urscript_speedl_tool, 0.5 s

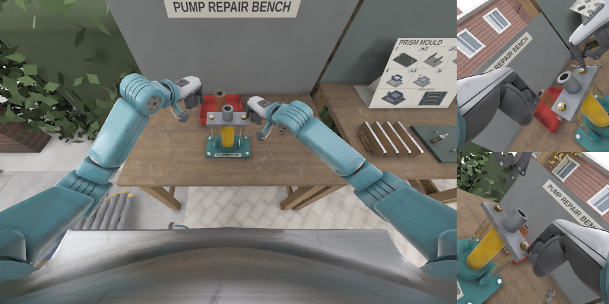R 81 432 428, -16 93 34, -42 -38 83, 0, tips 21 44 80, 16 56 127, 6 44 75. L -99 364 434, 18 93 33, -43 38 -82, 0, tips 21 -44 80, 17 -48 125, 6 -44 74. Base. Head 0 58. Camera 650, 0 85 53, 100 0 0

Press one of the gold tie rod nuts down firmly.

speedl(in_tool([0.027, 0.041, 0.013, 0.00, 0.00, 0.00]), a=5) # right
rq_move(255) # right
set_thumb([0.000, 0.000, 0.000]) # right
set_index([0.004, -0.017, 0.000]) # right
set_middle([0.000, 0.000, 0.000]) # right
speedl(in_tool([0.000, 0.000, 0.000, 0.00, 0.00, 0.00]), a=5) # left
rq_move(255) # left
set_thumb([0.000, 0.000, 0.000]) # left
set_index([0.000, 0.000, 0.000]) # left
set_middle([0.000, 0.000, 0.000]) # left
set_base([0.000, -0.001, -0.004])
set_head([0.00, 0.00])
